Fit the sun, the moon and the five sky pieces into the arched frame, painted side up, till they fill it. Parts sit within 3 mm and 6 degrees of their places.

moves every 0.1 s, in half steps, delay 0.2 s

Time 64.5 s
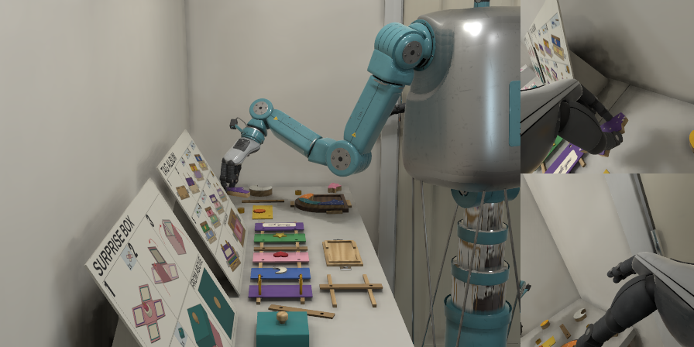C514 R599583742411534471462476589096t515488623i521606624m504606625e709598699 L480617691481598508552503585010t515470624i515434625m507455563e557595668

L522490508500538500500
L522492508501540498500
L522492508501540498500
L521492508500540500500
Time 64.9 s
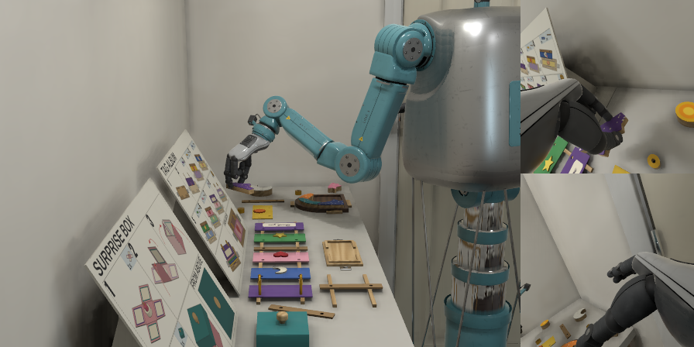C514 R599583742411534471462476589096t515488623i521606624m504606625e709598699 L484615693484598513572503570010t515470624i515434625m507455563e561598660

L520494510500540500500
L522494508500538500500
L522494508500538500500
L522496508500540500500
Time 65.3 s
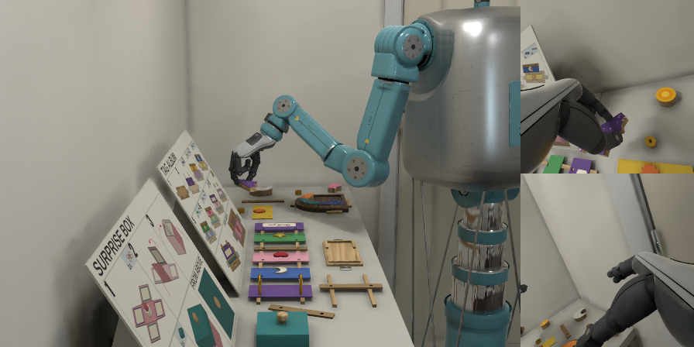C514 R599583742411534471462476589096t515488623i521606624m504606625e709598699 L489614695488598517589503546010t515470624i515434625m507455563e564598652

L522496510500540500500
L522496510501540498500
L522496508501540498500
L522498508500538500500e498488454
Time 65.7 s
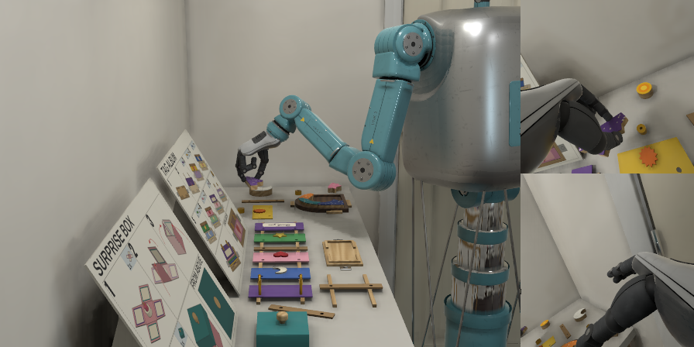C514 R599583742411534471462476589096t515488623i521606624m504606625e709598699 L494613697494598519598503518010t515470624i515434625m507455563e566598643

L522498510500538500500
L522498510500540500500
L522498510501540498500
L522498508501540498500
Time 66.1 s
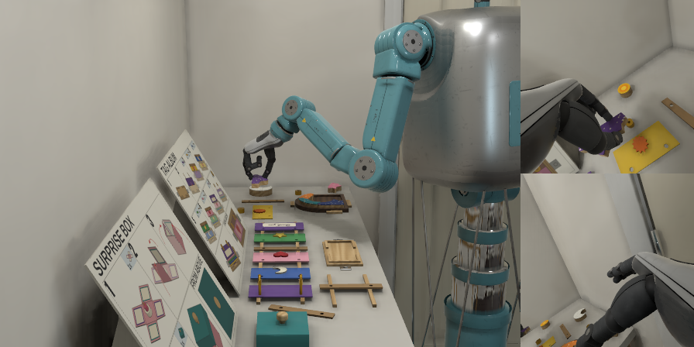C514 R599583742411534471462476589096t515488623i521606624m504606625e709598699 L500612700500598520599503485010t515470624i515434625m507455563e565595634

L522498508500540500500
L522500510502538501500
L522500510502538501500
L522500510500540500500
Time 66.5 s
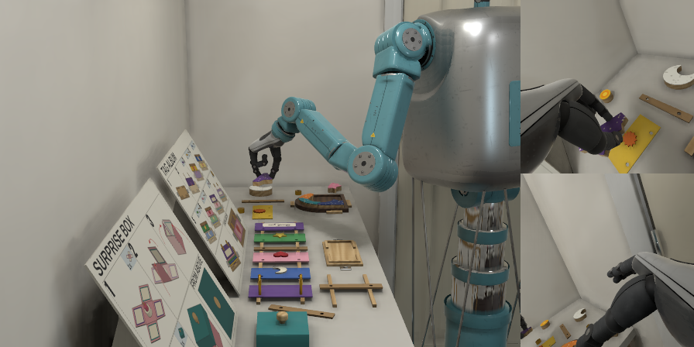C514 R599583742411534471462476589096t515488623i521606624m504606625e709598699 L504612701505598519592503461010t515470624i515434625m507455563e563591627

L522500508500540500500
L522500510501540498500
L522500510501540498500
L524500511500540500500
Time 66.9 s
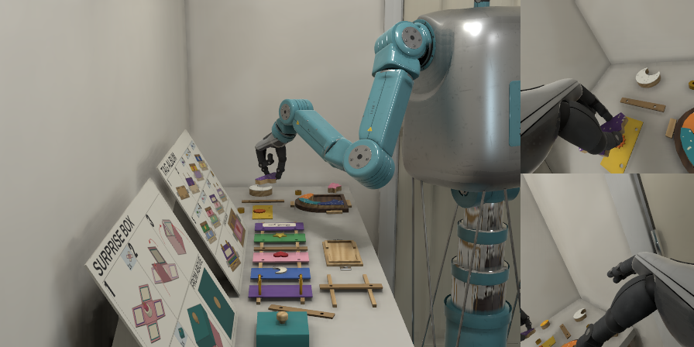C514 R599583742411534471462476589096t515488623i521606624m504606625e709598699 L509612703511598517577503436010t515470624i515434625m507455563e559587620

L524502511500538500500
L524502511500538500500
L524502511500540500500
L524502511500540500500
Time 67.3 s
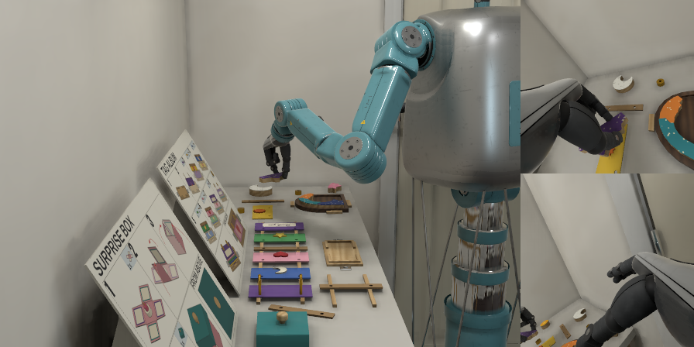C514 R599583742411534471462476589096t515488623i521606624m504606625e709598699 L514612706515598513555503417010t515470624i515434625m507455563e553582617

L522502510501540498500
L524502511501538498500
L524502511500538500500
L524502511500540500500
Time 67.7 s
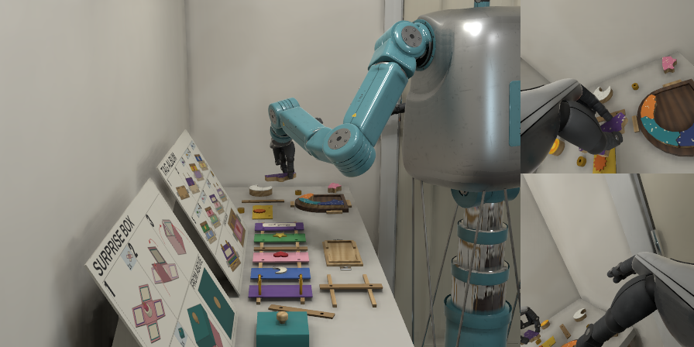C514 R599583742411534471462476589096t515488623i521606624m504606625e709598699 L519613708518598508529503404010t515470624i515434625m507455563e547578617

L524502511500540500500
L526504512500540500500
L526504512500540500500
L524504509500538500500
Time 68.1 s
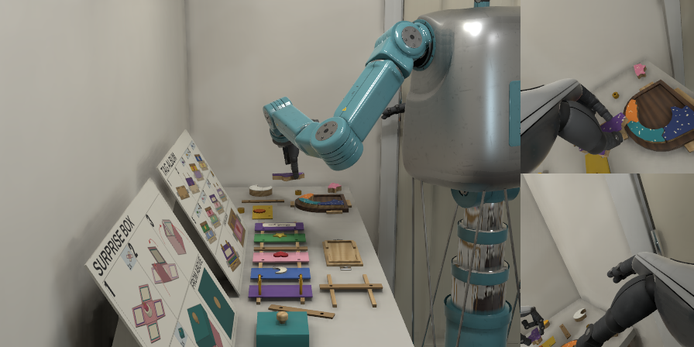C514 R599583742411535471462476589096t515488623i521606624m504606625e709598699 L525613710519598503500503400010t515470624i515434625m507455563e540575619

L524504509500538500500
L524504511500540500500
L526506512498540499500
L526506512498538499500
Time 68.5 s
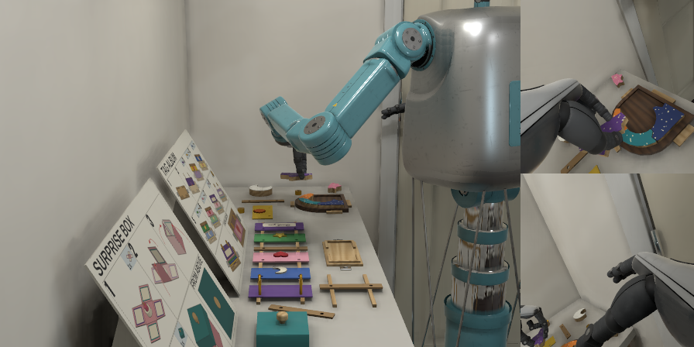C514 R599583742411535471462476589096t515488623i521606624m504606625e709598699 L530614712519598497471503404010t515470624i515434625m507455563e534573624

L526506512500538500500
L526506510501540498500t502490497e488508538
L526506510501540498500
L526508512500540500500
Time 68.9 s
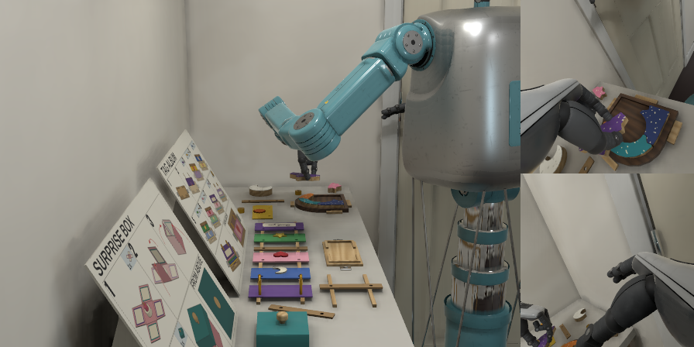C514 R599583742411534471462476589096t515488623i521606624m504606625e709598699 L535616714518598491445503417010t515470624i515434625m507455563e530573632

L526508510500540500500
L526508510500538500500
L526510510500538500500
L526512510500540500500
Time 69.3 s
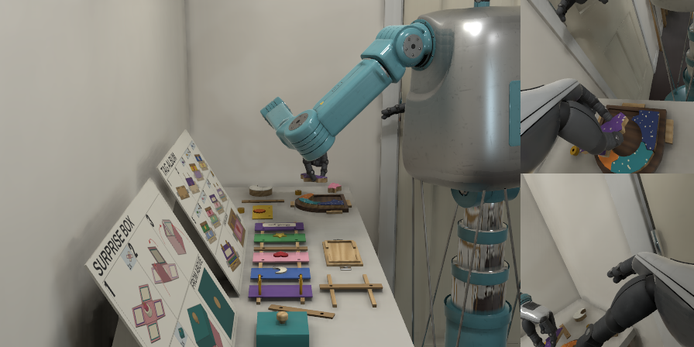C514 R599583742411535471462476589096t515488623i521606624m504606625e709598699 L541617716515598487423503436011t516471624i515435625m507455563e528574640

L526510510500536500500
L517506506500522500500
L506502502500508500500
hold
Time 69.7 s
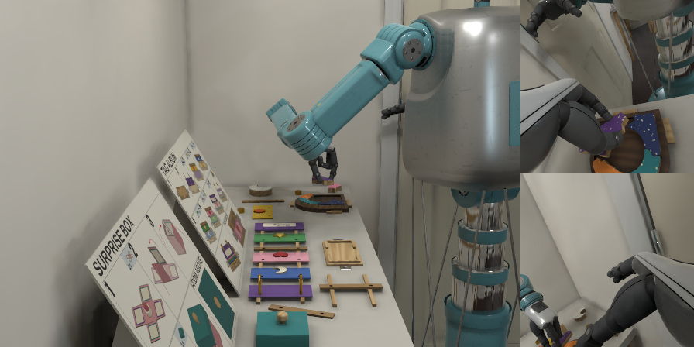C514 R599583742411535471462477589096t515488623i521606624m504606625e709598699 L546620717511598484410503457011t516471624i516435625m507455563e528576648

hold
hold
L511506504500516500500
L522514508500532500500
L528518510500540500500
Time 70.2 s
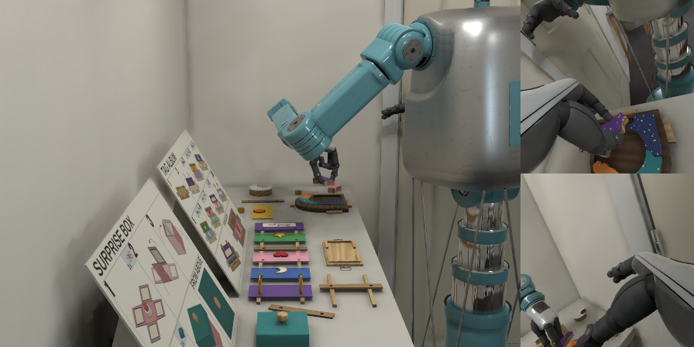C514 R599583742411534471462476589096t515488623i521606624m504606625e709598699 L546620717511598483409503458011t516471624i515435625m507455563e528577650

L528520510500538500500
L523522506500534500500
L519524505500530500500
L515528506500520500500
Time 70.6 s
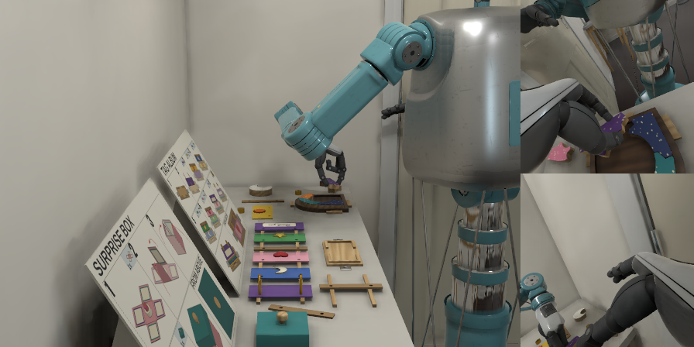C514 R599583742411535471462476589096t515488623i521606624m504606625e709598699 L551624719506598481401503485011t516471624i515435625m507455563e530579659

L509526503500512500500
L504516501
hold
hold
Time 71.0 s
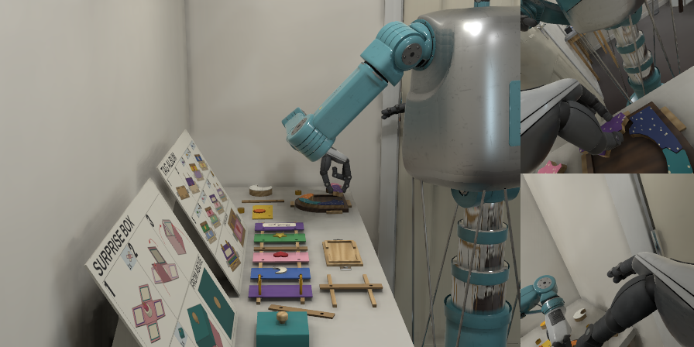C514 R599583742411534471462476589096t515488623i521606624m504606625e709598699 L554629720504598480400503499011t516471624i516435625m507455563e532580663

hold
L501500498502504501500
L501502496504508501500
L501506496504508500500
L500508500
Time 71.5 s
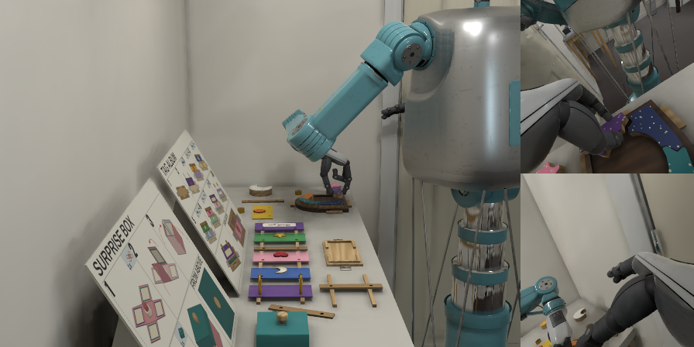C514 R599583742411534471462476589096t515488623i521606624m504606625e709598699 L554629720503598481400503500011t516471624i516435625m507455563e532580663

L498508499
L497510497
L497510497
L499510497
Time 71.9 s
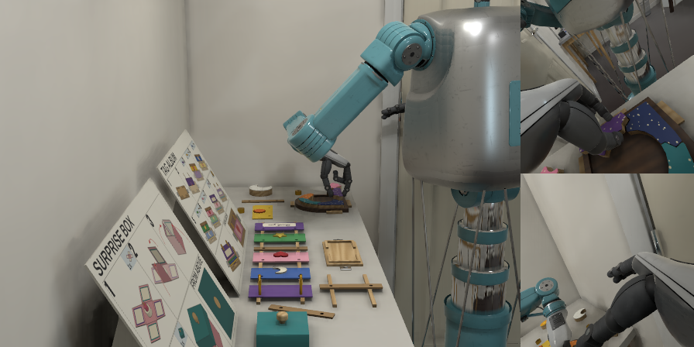C514 R599583742411534471462476589096t515488623i521606624m504606625e709598699 L554631719503598483400503503011t516471624i516435625m507455563e532581663

L500508500
L502506501t500489497
L503504503
hold
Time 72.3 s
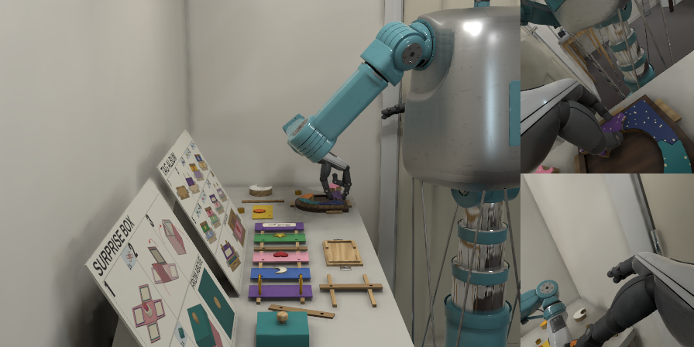C514 R599583742411535471462476589096t515488623i521606624m504606625e709598699 L554633719503598483400503503011t516471624i515435625m507455563e532581662

hold
hold
Lt500492499i501508498
Lt500498500i500502500
Lt500501500i500499500
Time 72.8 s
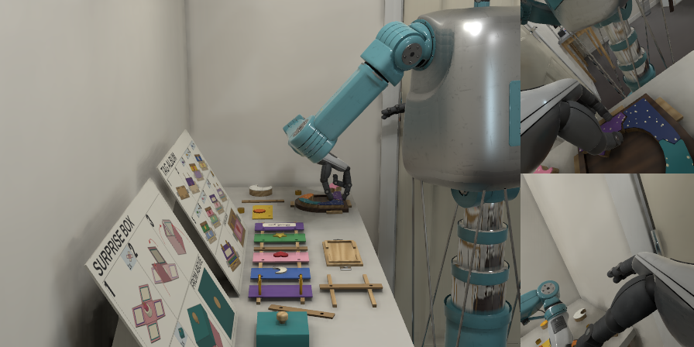C514 R599583742411534471462476589096t515488623i521606624m504606625e709598699 L554633719503598483400503503011t515471624i515435625m507455563e532581663

Li500499500
Lt500502500i500498500
Lt500502500i500498500
Lt500504500i500496500
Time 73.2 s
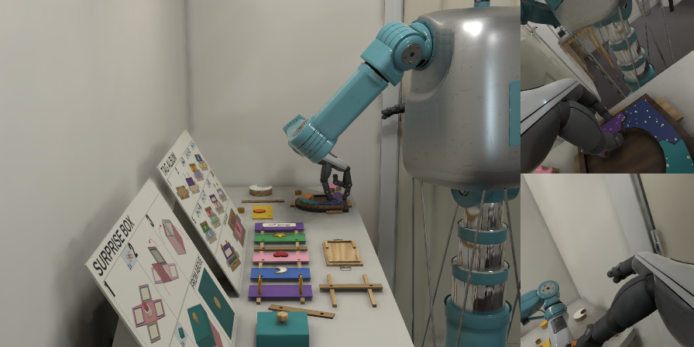C514 R599583742411534471462476589096t515488623i521606624m504606625e709598699 L554633719503598483400503503013t515473624i515433625m507455563e532581663

Lt500504500i500498500m500501503
Li500498500m500500506
Lt500502500m500500506
L500496500i500499500m500500506
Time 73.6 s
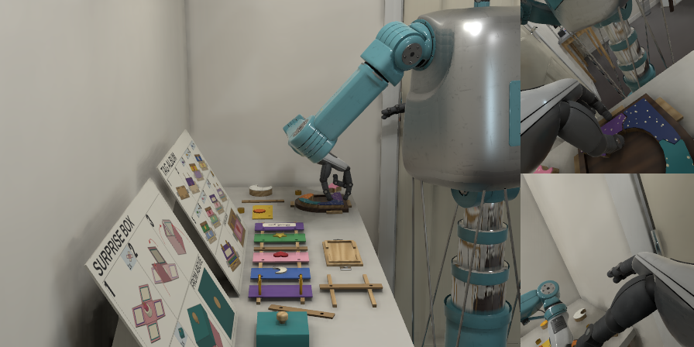C514 R599583742411534471462476589096t515488623i521606624m504606625e709598699 L554633719503598483400503503019t515476624i515430625m507456565e532581663

L500476500500498500500m499501505
L500458504500492500500m499501504
L498454510497480501500m500500502
L497462514496470500500t500504500i500497500m500500501
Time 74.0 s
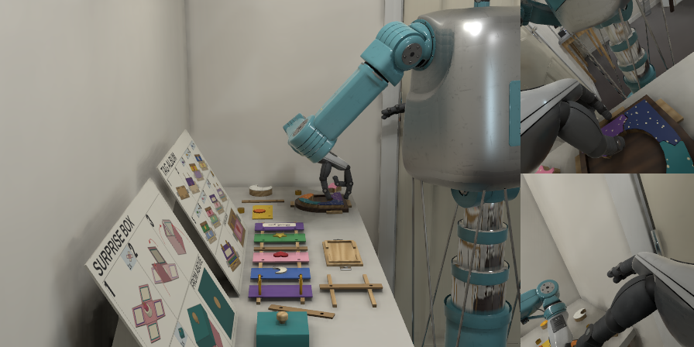C514 R599583742411534471462476589096t515488623i521606624m504606625e709598699 L554630720503598483400503502020t515478624i515428625m506457572e531580662

L496472516496464499500
L498480516496462499500i500497500
L496486518496460499500
L496490518498460499500
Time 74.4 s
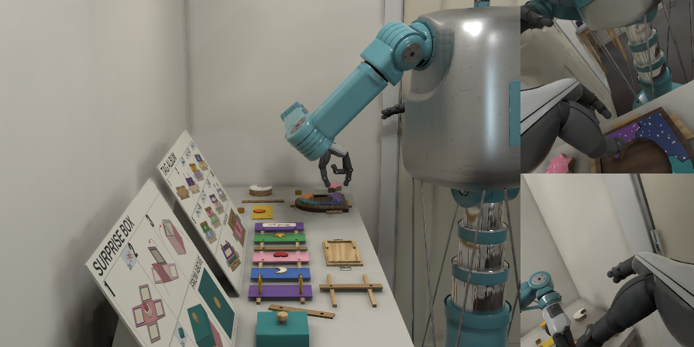C514 R599583742411534471462476589096t515488623i521606624m504606625e709598699 L554623723507598482402503480024t515481624i515426625m506457574e530579660

L496492518498462499500
L497494518496462499500
L498494516497460497500
L498496516499460497500
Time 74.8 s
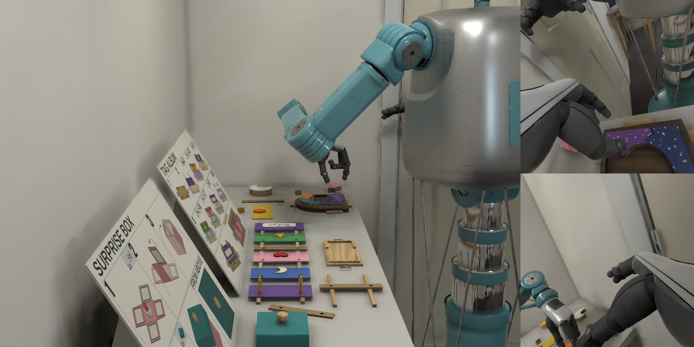C514 R599583742411534471462476589096t515488623i521606624m504606625e709598699 L553620726513598482412503453026t515481624i515425625m506457574e531580656

L496496516499462497500e513512481
L496496518497462497500
L497498518497460497500
L498500516499460497500
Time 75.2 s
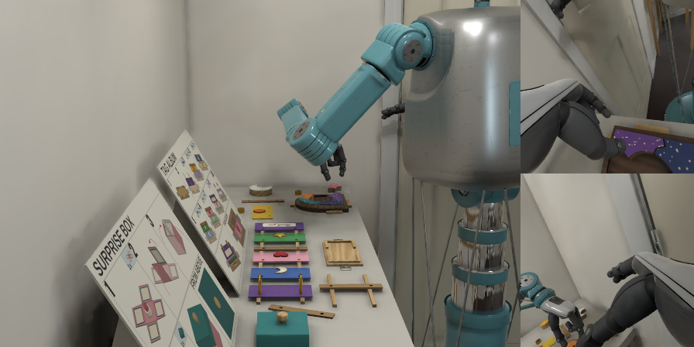C514 R599583742411535471462476589096t515488623i521606624m504606625e709598699 L553619730520597485429503429026t515481624i515425625m506457574e533582653

L499500515499462497500
L499500515499462497500
L498500516499462497500
L498500516499462497500
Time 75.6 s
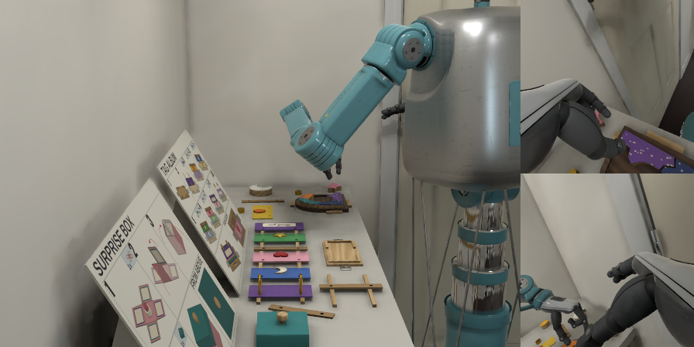C514 R599583742411534471462476589096t515488623i521606624m504606625e709598699 L553619734526596489453503412026t515481624i515425625m506457574e536584649

L498500516499460497500
L499500515500460496500
L499500515501462496500
L499502515501462498500
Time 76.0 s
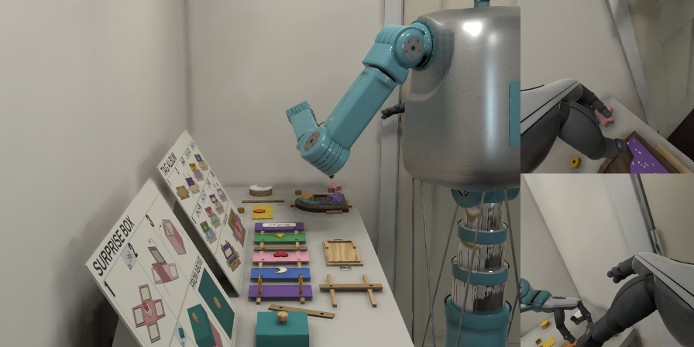C514 R599583742411534471462476589096t515488623i521606624m504606625e709598699 L552619737530595496480502402026t515481624i515425625m506457574e540586646

L498502516499462497500
L498502516500460496500e543524499
L499502515501460496500e547526500
L501504513501462498500e549524501
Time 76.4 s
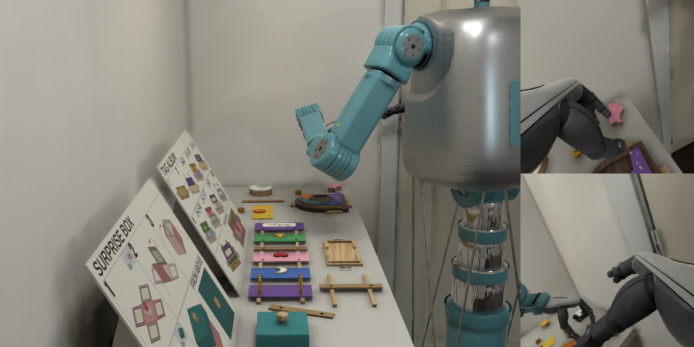C514 R599583742411534471462476589096t515488623i521606624m504606625e709598699 L552619741532595505508502400026t515481624i515425625m506457574e547591645

L501504515501462498500
L499504515501460496500
L499504515503460497500
L501504515503462499500
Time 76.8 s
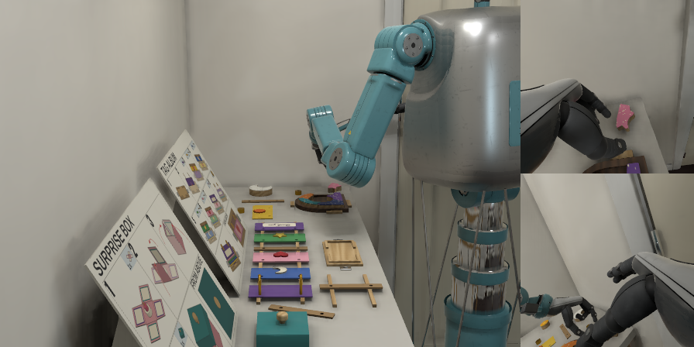C514 R599583742411534471462476589096t515488623i521606624m504606625e709598699 L552620745532594515537502407026t515481624i515425625m506457574e557595646

L503506516501462498500
L501506513501462498500e544514514
L501506513503462499500e522506508
L501508513503462499500e512504507
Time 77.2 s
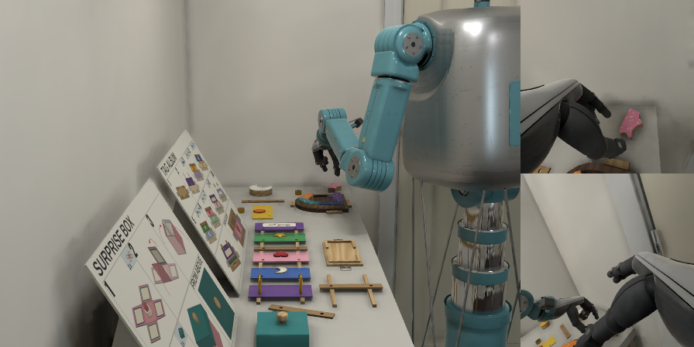C514 R599583742411535471462476589096t515488623i521606624m504606625e709598699 L552621748528593525562502421026t515481624i515425625m506457574e569599649

L501508513503466497500e511502511
L501508513503470499500e508502512
L501510509503478499500e505502508
L500510504501486498500e504502506
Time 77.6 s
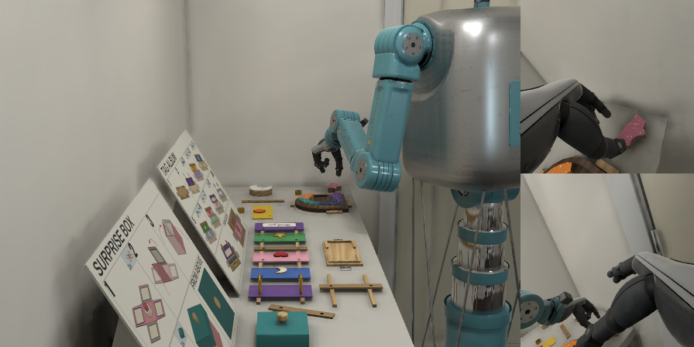C514 R599583742411534471462476589096t515488623i521606624m504606625e709598699 L552622751522592533580502440026t515481624i515425625m506457574e571600651

L501506503500492500500e503500503
hold
hold
L500502500
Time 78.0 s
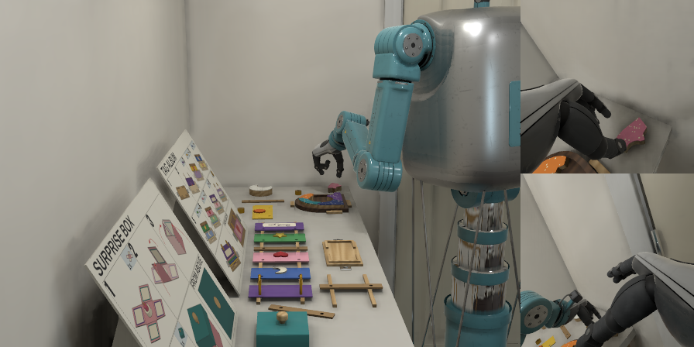C514 R599583742411534471462476589096t515488623i521606624m504606625e709598699 L552624752519591536586502448026t515481624i515425625m506457574e572600652

L501512503
L504522508e489498500
L508530514e482498504
L508534518e490500509
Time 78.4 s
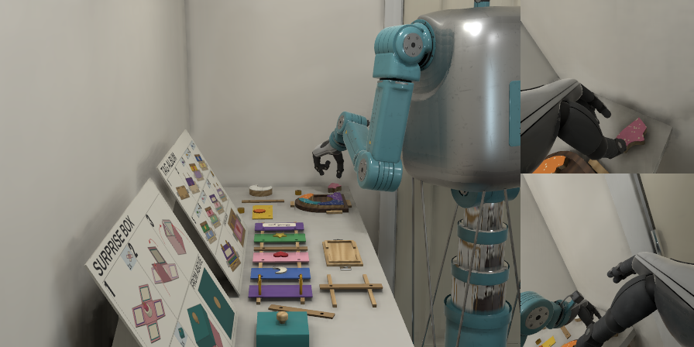C514 R599583742411534471462476589096t515488623i521606624m504606625e709598699 L552626753519591536586502448026t515481624i515425625m506457574e571600652

L507534515e501502509
L507528511e504500506
L504522506e497498501
L501516503e492498499
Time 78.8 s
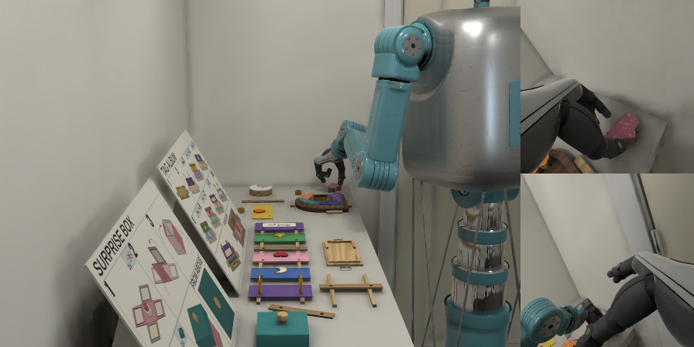C514 R599583742411535471462476589096t515488623i521606624m504606625e709598699 L554633756519591536586502448026t515481624i515425625m506457574e570600653

Le492500499
hold
hold
Lt500496500i500503500
